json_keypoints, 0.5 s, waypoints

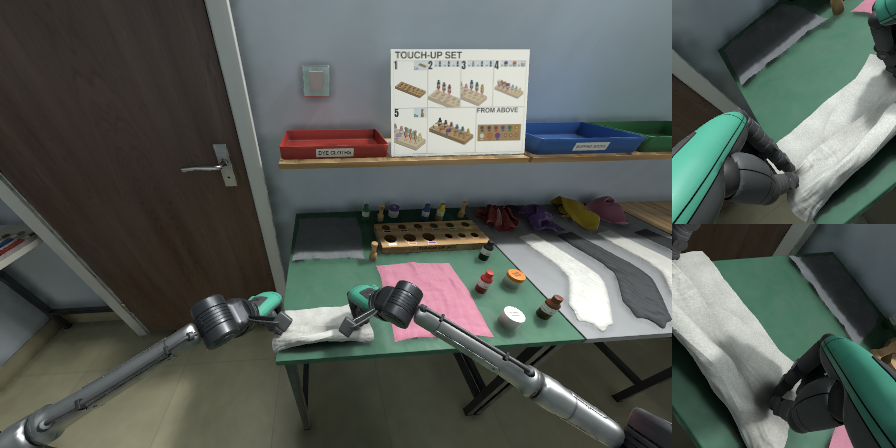R 477 -57 755, 0 0 -100, 89 45 0, 0, tips 15 40 124, 17 54 126, 6 44 73, -10 40 64, -21 39 58. L 447 136 775, -2 -15 -99, -99 12 0, 0, tips 15 -39 125, 17 -52 126, 6 -45 63, -10 -43 56, -22 -41 51. Base. Head 0 28. Camera 153 0 1298, 81 0 -59, 0 -100 0
{"right": {"points": [477.1, -56.6, 875.2, 467.8, -61.1, 755.2, 485.7, -52.1, 755.2], "thumb": [15.0, 40.0, 123.8], "index": [16.5, 53.5, 125.5], "middle": [6.3, 43.6, 73.2], "ring": [-10.1, 40.4, 64.4], "little": [-21.0, 39.3, 58.4]}, "left": {"points": [448.8, 153.2, 893.9, 436.7, 136.7, 775.2, 456.6, 134.3, 775.2], "thumb": [15.1, -38.5, 125.4], "index": [16.6, -51.8, 125.7], "middle": [6.3, -44.9, 62.9], "ring": [-9.9, -43.4, 55.7], "little": [-21.7, -41.4, 50.7]}, "base": [0.0, 0.0, 0.000], "head": [0.002, 0.490]}

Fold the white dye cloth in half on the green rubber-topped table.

{"right": {"points": [477.4, -57.0, 873.1, 467.8, -61.8, 753.1, 485.7, -52.8, 753.0], "thumb": [15.0, 40.3, 123.7], "index": [16.3, 54.5, 125.5], "middle": [6.3, 43.6, 73.3], "ring": [-10.2, 40.4, 63.9], "little": [-20.6, 39.3, 58.5]}, "left": {"points": [434.2, 154.5, 907.9, 433.8, 136.2, 788.9, 453.5, 133.8, 790.9], "thumb": [15.9, -57.4, 118.8], "index": [19.3, -35.3, 119.4], "middle": [6.3, -45.0, 63.0], "ring": [-10.0, -43.6, 55.4], "little": [-21.3, -41.4, 50.7]}, "base": [0.0, -0.2, 0.000]}
